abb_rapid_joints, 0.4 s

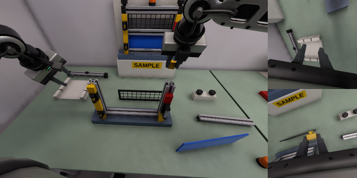R joints 108 22 -92 99 -95 84 71, 488 -33 269, 40 4 -91, 11 -99 0, 25. L joints 101 97 -94 128 -100 75 -76, 377 391 193, 42 0 -91, -86 31 -40, 37. Torso joints 402. Base. Head 15 45. Camera 119 21 478, 68 18 -71, 26 -97 0
T_ROB_R: MoveAbsJ [108.1,22.3,-92.1,98.9,-95.3,84.3,71.1], vmax, fine, tool0;
T_ROB_R: g_MoveTo 24.7;
T_ROB_L: MoveAbsJ [100.9,97.2,-94.2,127.8,-100.2,74.6,-75.9], vmax, fine, tool0;
T_ROB_L: g_MoveTo 36.7;
Set_torso [402.4];
Set_base [0.0,0.0,0.0];
Set_head [14.9,45.0];

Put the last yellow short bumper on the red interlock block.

T_ROB_R: MoveAbsJ [112.4,27.4,-86.6,117.8,-89.5,88.7,80.1], vmax, fine, tool0;
T_ROB_R: g_MoveTo 0.3;
Set_base [0.1,0.0,0.0];
